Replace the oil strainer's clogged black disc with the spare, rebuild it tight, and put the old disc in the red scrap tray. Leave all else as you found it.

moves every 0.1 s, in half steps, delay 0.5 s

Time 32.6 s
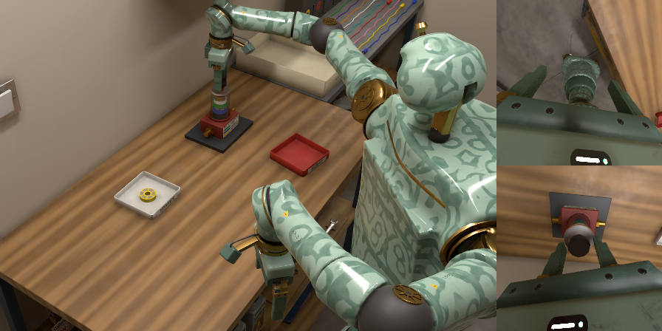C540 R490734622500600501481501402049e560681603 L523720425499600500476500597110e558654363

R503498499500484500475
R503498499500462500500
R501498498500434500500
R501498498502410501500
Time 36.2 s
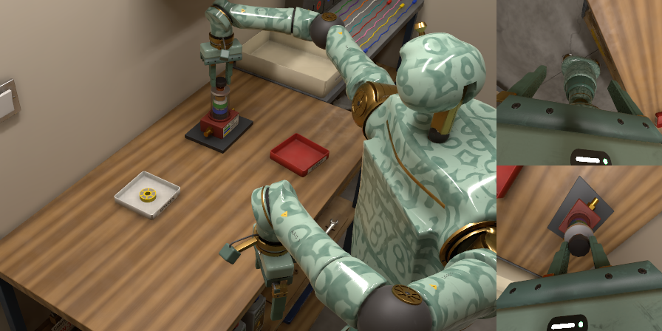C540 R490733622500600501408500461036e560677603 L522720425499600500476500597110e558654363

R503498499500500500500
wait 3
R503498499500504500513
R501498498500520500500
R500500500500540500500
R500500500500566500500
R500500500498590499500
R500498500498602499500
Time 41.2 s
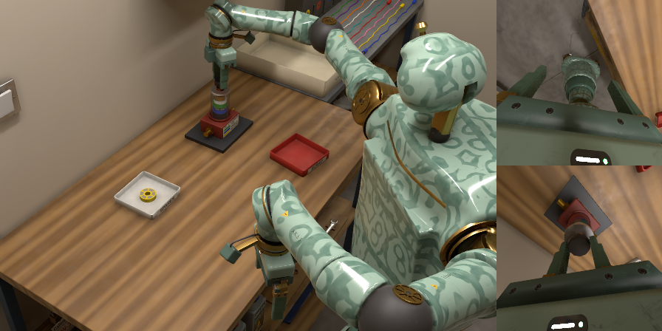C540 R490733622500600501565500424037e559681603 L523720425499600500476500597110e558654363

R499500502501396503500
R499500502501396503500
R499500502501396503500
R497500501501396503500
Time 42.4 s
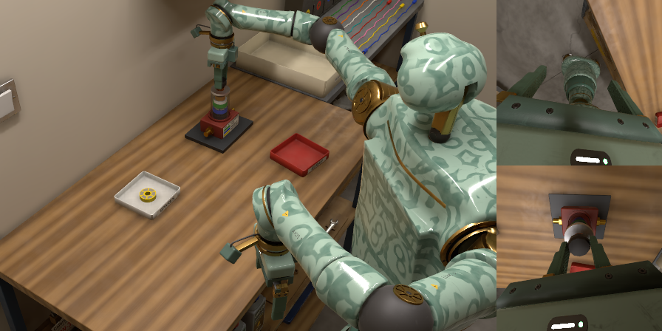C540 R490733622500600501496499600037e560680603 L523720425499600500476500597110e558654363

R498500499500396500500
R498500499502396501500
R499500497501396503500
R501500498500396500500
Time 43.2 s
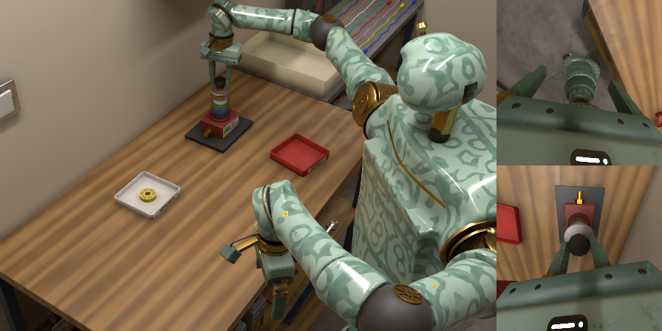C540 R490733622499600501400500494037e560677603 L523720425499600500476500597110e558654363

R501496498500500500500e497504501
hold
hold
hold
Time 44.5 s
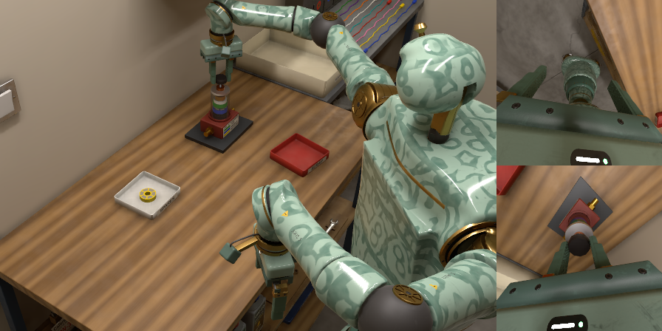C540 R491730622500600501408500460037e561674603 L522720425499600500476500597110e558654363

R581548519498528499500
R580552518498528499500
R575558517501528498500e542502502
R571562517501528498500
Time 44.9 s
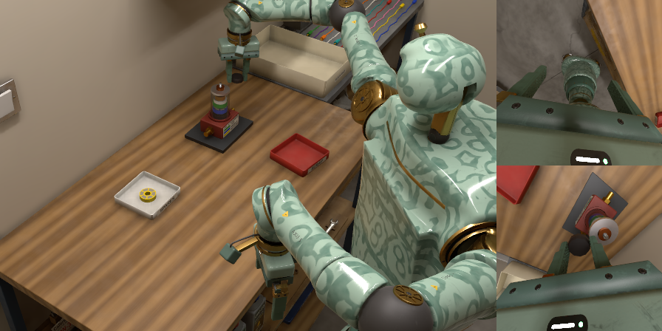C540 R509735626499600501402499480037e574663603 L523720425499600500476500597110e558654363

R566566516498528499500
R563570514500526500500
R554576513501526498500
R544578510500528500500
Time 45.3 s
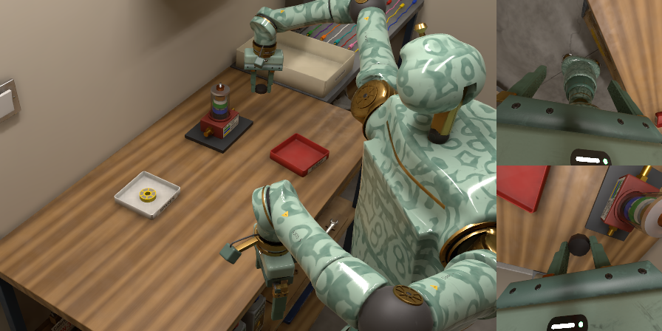C540 R525745630499600500400499500037e585661603 L523720425499600500476500597110e558654363

R530576506500526500500
R517566504500520500500
R508544503501510498500
R503524499e495518504
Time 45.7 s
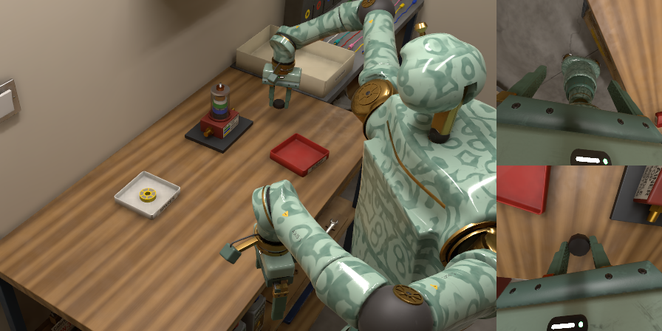C540 R539764633500600500403500523037e589664604 L523720425499600500476500597110e558654363

Re503510502
R501506498500500500500
hold
hold
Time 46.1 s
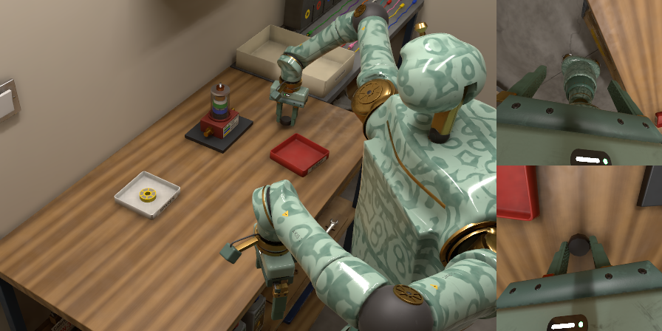C540 R543776634500600500406500535037e586670605 L523720425499600500476500597110e558654363

R498504499500500500520
R500502500
R500500500
hold
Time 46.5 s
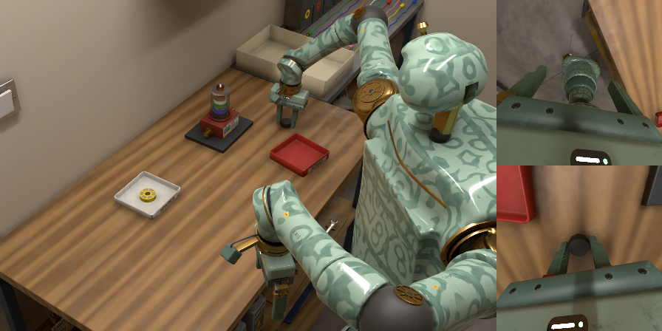C540 R543776634500600500406500535037e586671606 L523720424499600500476500597110e558654363

hold
hold
hold
hold
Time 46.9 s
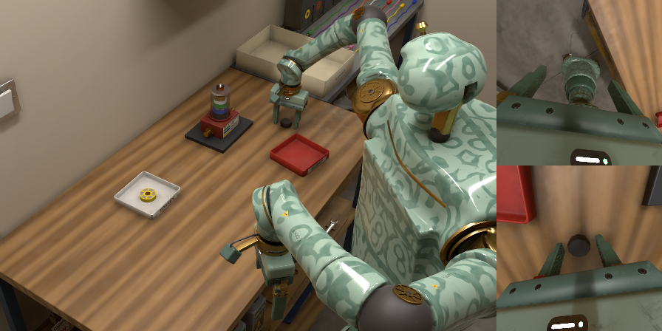C540 R543776634500600500407500536057e586671606 L523720425499600500476500597110e558654363

R501480498
R498458499500502500500
R486436495500522500500
R470422492499542502500
R453420490498552499500
R440426486498554499500
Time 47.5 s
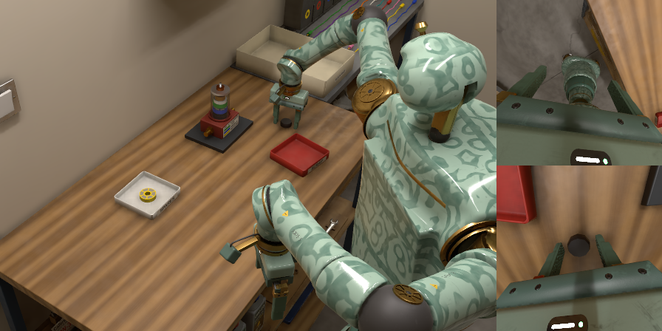C540 R543775634500600500406500535057e587670605 L523720425499600500476500597110e558654363

R431432485500554500500
R427436482500554500500
R423442482498554499500
R421446481497552501500
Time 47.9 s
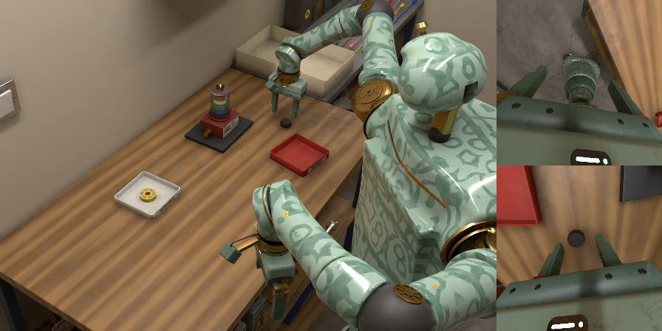C540 R538761633500600500416499554057e588663604 L523720425499600500476500597110e558654363

R419450481499552502500e457522503
R417454480500552500500
R414460481500552500500
R416470482500550500500
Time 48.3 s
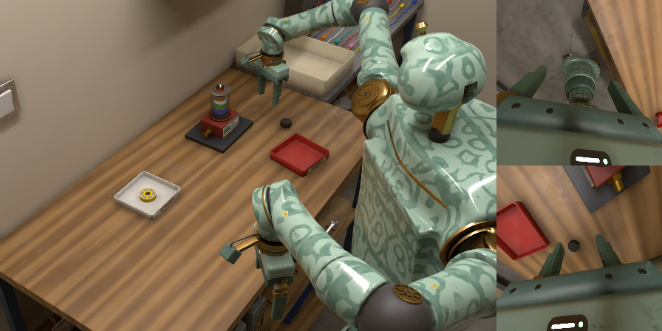C540 R522746629500600501445500583057e581662603 L523720425499600500476500597110e558654363

R432490486500542500500
R453510490500532500500
R475522495502518501500
R492526497
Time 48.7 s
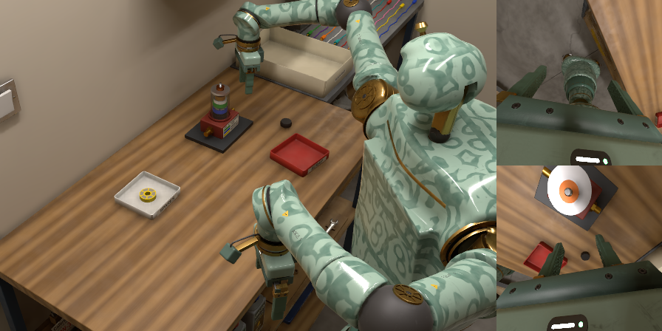C540 R504735625500600500482500598057e569668604 L523720425499600500476500597110e558654363

R500516500
hold
R500500500
hold
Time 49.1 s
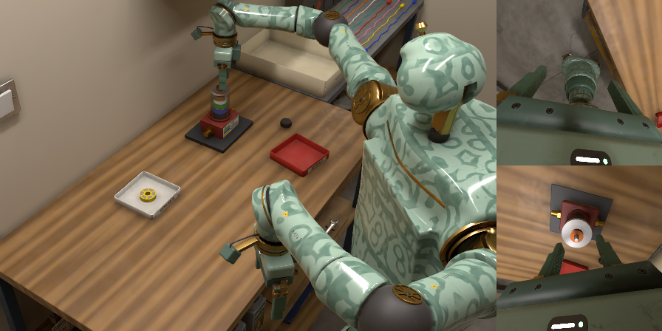C540 R491734622500600500511500599057e560679603 L522720425499600500476500597110e558654363

hold
hold
R501500498500500500460
R500500500500500500460
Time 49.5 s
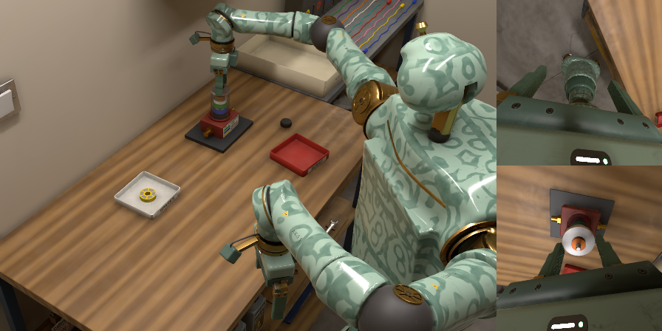C540 R490737622500600500512500599057e560680603 L523720425499600500476500597110e558654363

R502500501500500500460
R500502500500500500484
hold
hold
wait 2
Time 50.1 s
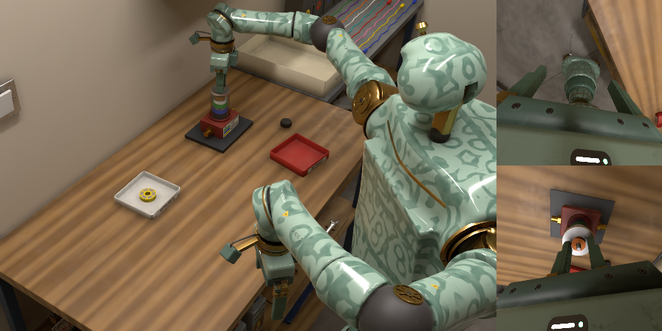C540 R490737622500600501512499599022e560680603 L523720424499600500476500597110e558654363

R502474501
R503452502
R519458508500510500500
R535482519500520500500
R555510530500530500500
R571532541500538500500
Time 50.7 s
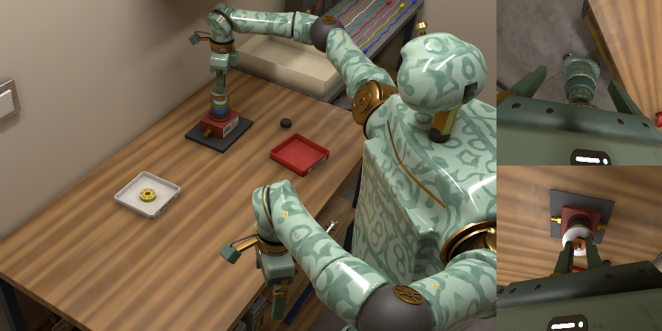C540 R490734622500600500511500599022e560679603 L522720425499600500476500597110e558654363

R579544544498542499500
R577548543498542499500
R576552541500540500500e541492504
R574554540500542500500e538502504
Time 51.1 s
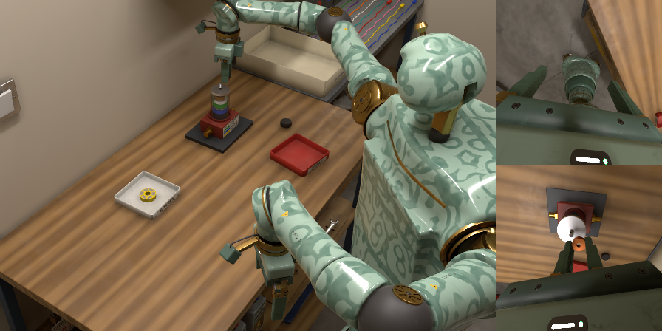C540 R497732626500600501525499597022e566671604 L523720424499600500476500597110e558654363

R574556540501542498500
R574558540501542498500
R571560538500542500500
R568560539500542500500
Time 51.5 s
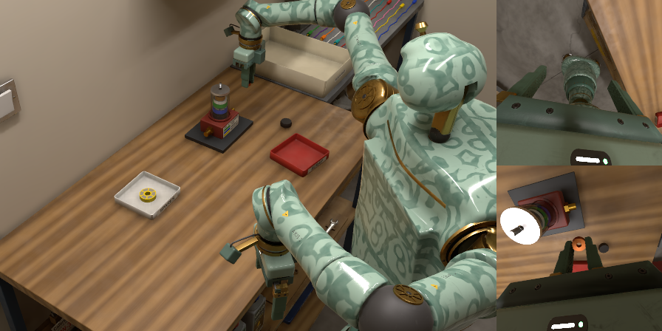C540 R514742636499600500554500584022e576666604 L523720425499600500476500597110e558654363

R568562539501540498500
R563566535501540498500
R550564529500536500500
R536558522500530500500
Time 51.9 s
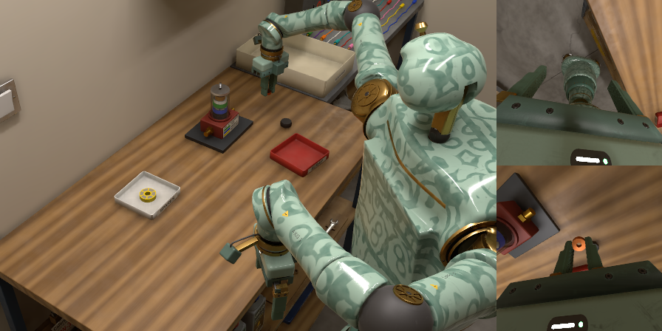C540 R532757645499600500581501559022e581668605 L523720425499600500476500597110e558654363

R519540511501518498500
R508522503
R503508499
hold
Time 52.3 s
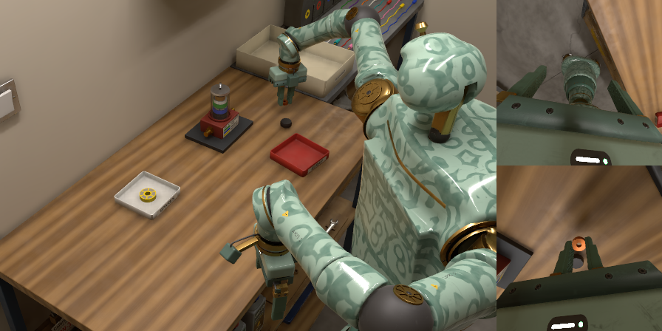C540 R545772652499600500594501533022e581674606 L523720425499600500476500597110e558654363

R498500499
hold
hold
R501502498
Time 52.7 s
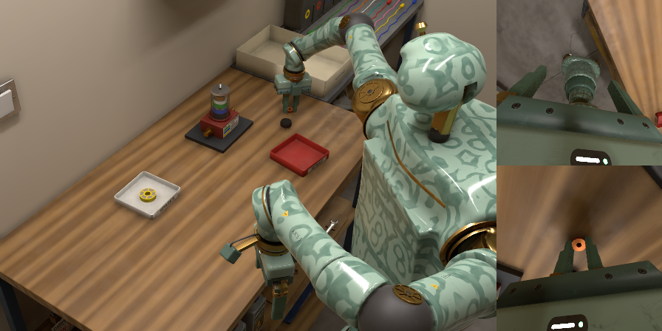C540 R547776653500600500596500528022e579677606 L523720425499600500476500597110e558654363

R503506499
R500506500
R500500500
hold
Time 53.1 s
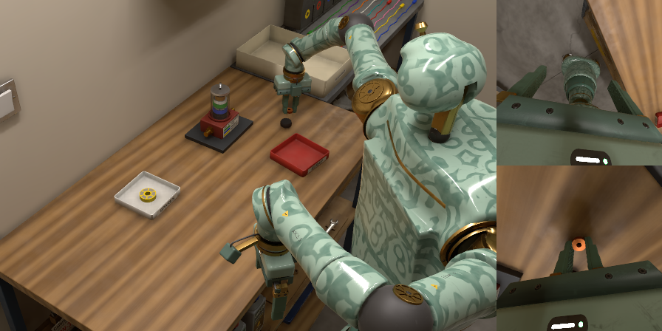C540 R546776653500600500596500528022e579677606 L523720425499600500476500597110e558654363

hold
hold
hold
hold
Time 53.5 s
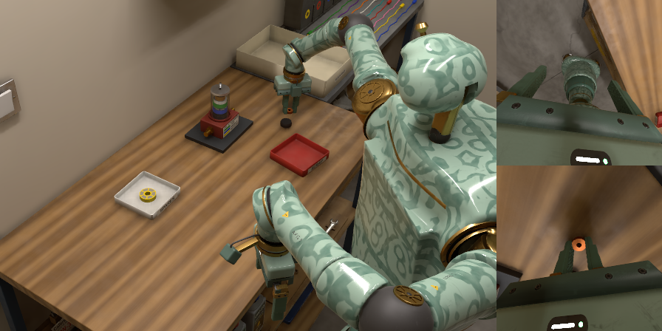C540 R546777653500600500596500528022e578677606 L523720425499600500476500597110e558654363

R500498500500500500516
hold
R503498499
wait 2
R500500500
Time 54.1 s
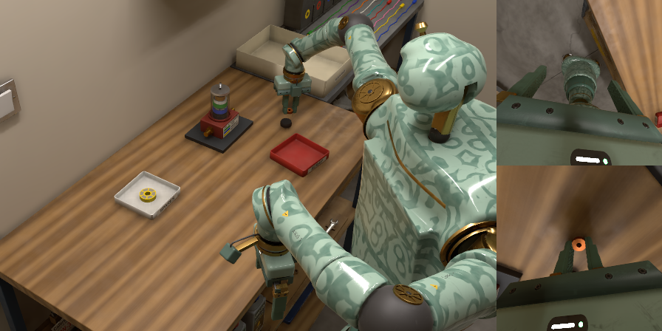C540 R546777653500600500596500528027e578677606 L523720425499600500476500597110e558654363

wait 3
R500488500500500500533
R498474499
R488450492500504500500
R477426484500510500500
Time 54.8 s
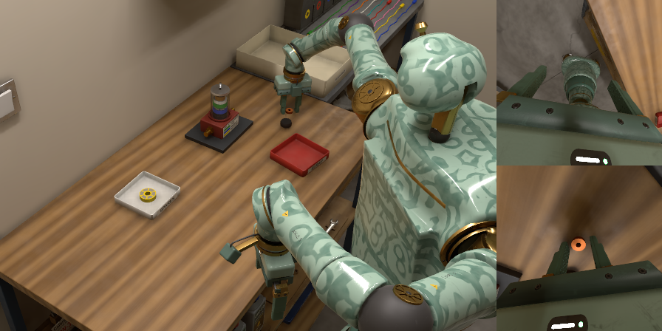C540 R547777653500600500596500528038e579677606 L523720425499600500476500597110e558654363

R461416476500512500500
R448418470500512500500
R440424464497512501500
R435430464497510501500
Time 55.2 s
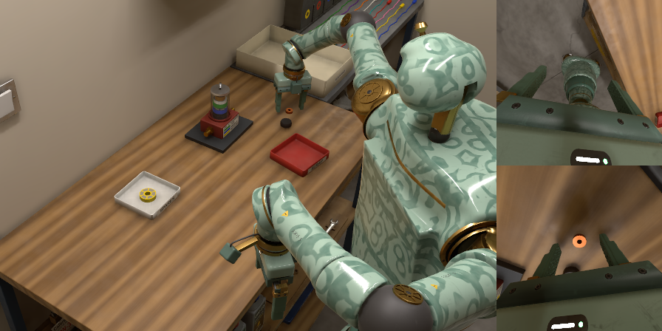C540 R545771653500600500596500527071e581673606 L523720425499600500476500597110e558654363

R432432461498510499500
R430436460500512500500
R427440458499512502500e478494497
R425444457497512501500e471502497
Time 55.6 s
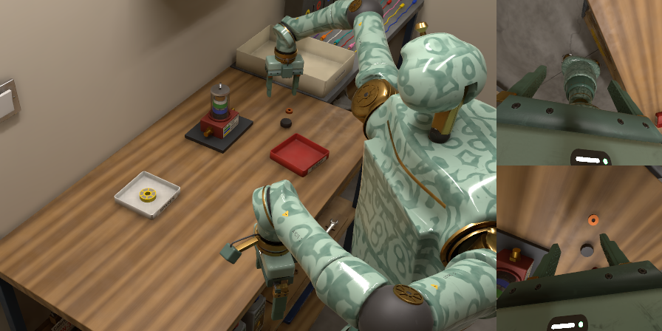C540 R532751645500600500599500517071e582664604 L523720425499600500476500597110e558654363

R424450456498512499500e462506496
R420458453500510500500
R416472453499510502500
R419490455499512502500
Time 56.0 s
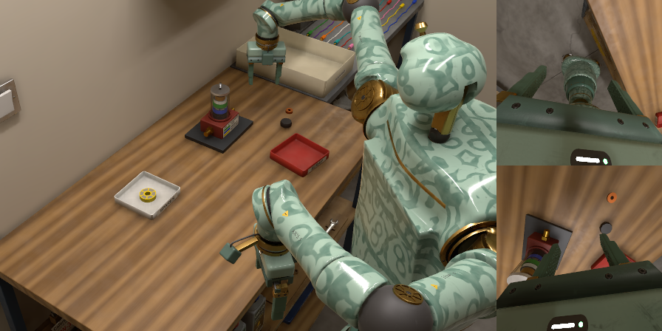C540 R518739638500600501600500510071e577660603 L523720424499600500476500597110e558654363

R437526465499512502500
R458556476499508502500
R479562488499504502500
R492556497
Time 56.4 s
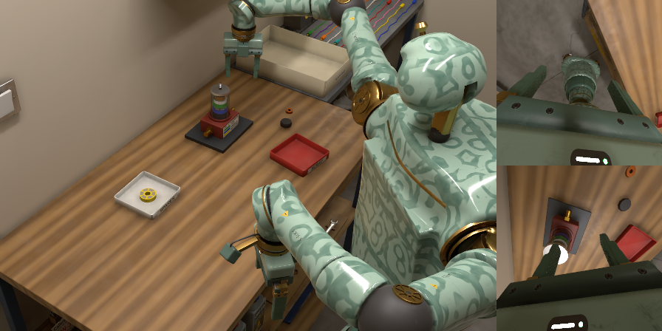C540 R500729628500600500600500501071e567663602 L523720424499600500476500597110e558654363

R498542499
R500530500502500501500
R500516500
hold
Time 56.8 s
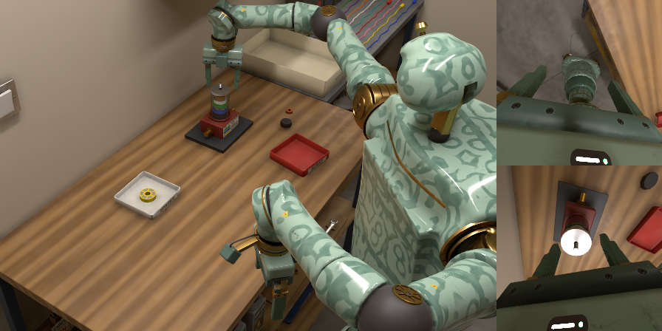C540 R490741622500600499600500495071e559674602 L522720425499600500476500597110e558654363

hold
hold
hold
hold
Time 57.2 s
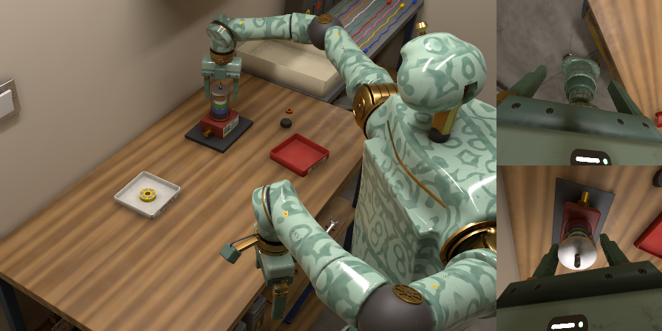C540 R490746622500600500600500495071e559678602 L523720425499600500476500597110e558654363

hold
hold
R498498496
R494498494
hold
hold
R501498498
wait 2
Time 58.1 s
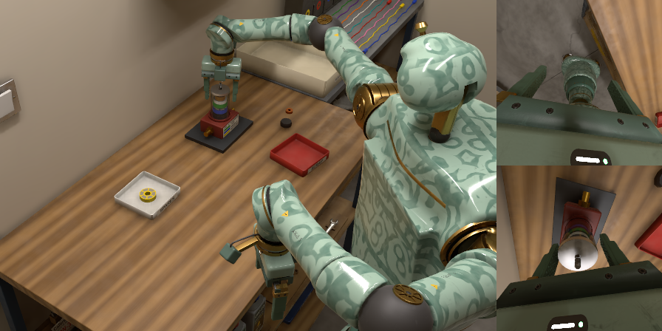C540 R490746622500600500600500495071e559680602 L523720425499600500476500597110e558654363

R500498500500500500475
hold
R500500500
hold
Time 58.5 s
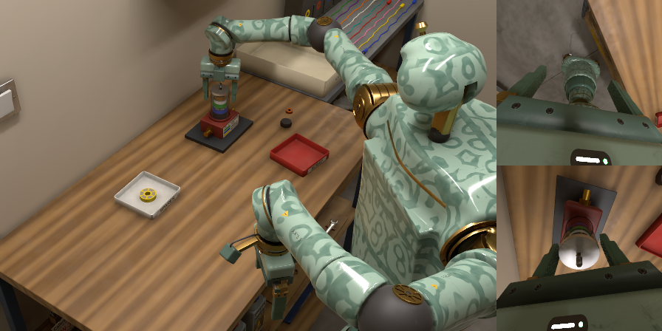C540 R490746621500600500600500495071e559680602 L523720425499600500476500597110e558654363

hold
hold
R501474498
R501448498
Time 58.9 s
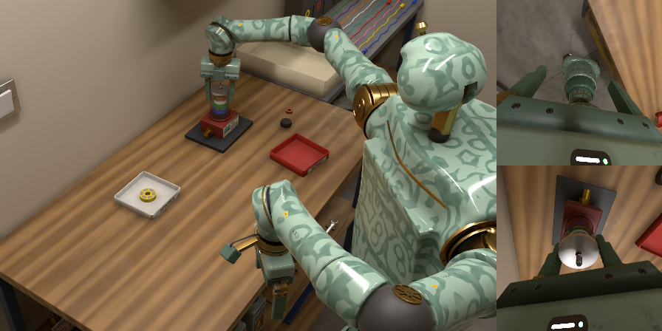C540 R489746621500600500600500495058e558680602 L523720425499600500476500597110e558654363

R502430501
R502426501
R502424501
R503424499
R503426499
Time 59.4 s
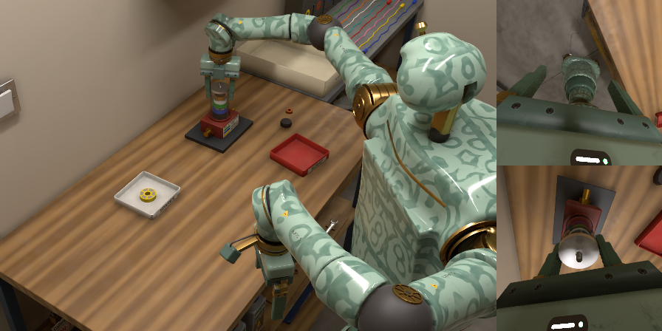C540 R489741621500600500600500495058e559676602 L523720425499600500476500597110e558654363

R501432498
R498452482500502500500
R493476464
R489504442500504500500e501508503
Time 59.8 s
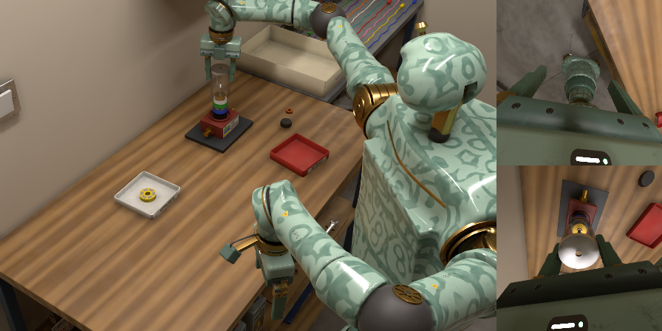C540 R489725621500600500600500495058e559667601 L523720425499600500476500597110e558654363

R484530424
R483546418498504499500
R483554421497506501500
R487562426499506502500
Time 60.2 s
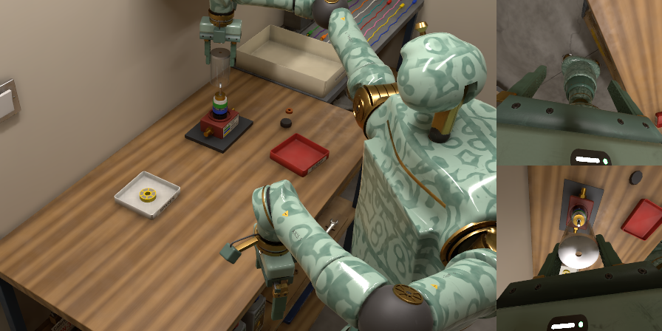C540 R489714617500600500600500494058e559660599 L523720425499600500476500597110e558654363

R488568432499506502500
R487572438499506502500
R488578443500506500500
R489584452500506500500
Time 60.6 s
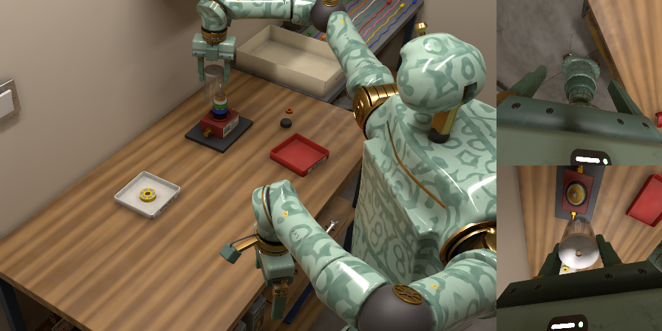C540 R485723600500600500600500490058e557665600 L523720425499600500476500597110e558654363

R492586461499506502500
R495580475
R497570486499504502500
R499548494
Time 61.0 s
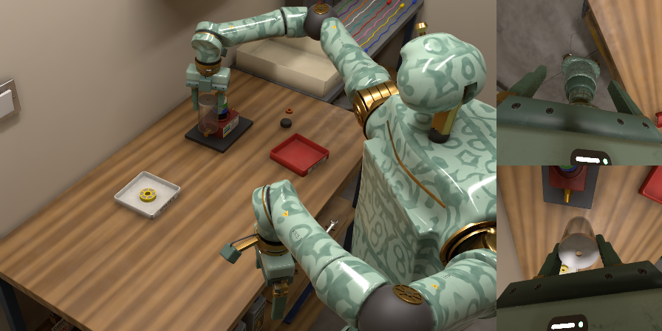C540 R482740586500600501599500486058e552669598 L523720425499600500476500597110e558654363

R500526500
hold
hold
hold
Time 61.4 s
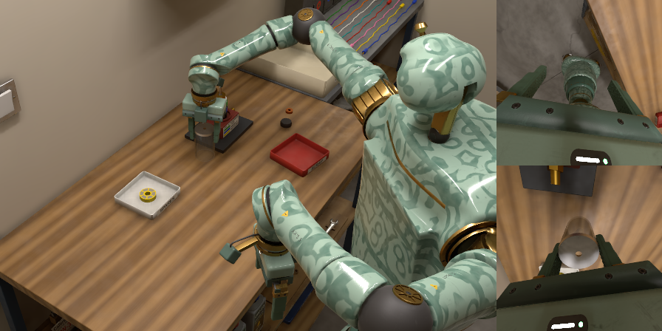C540 R481757580500600500599500483058e545671595 L523720425499600500476500597110e558654363

R500500500
hold
hold
hold
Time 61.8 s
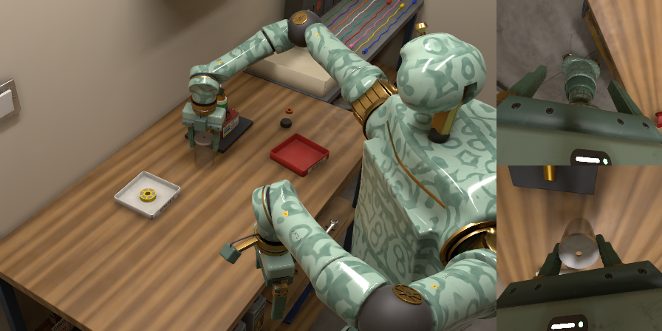C540 R481761580500600500598500482058e544672595 L523720425499600500476500597110e558654363

R502502501
R502506501
R500506500
R500504500
R501502498
R500498500
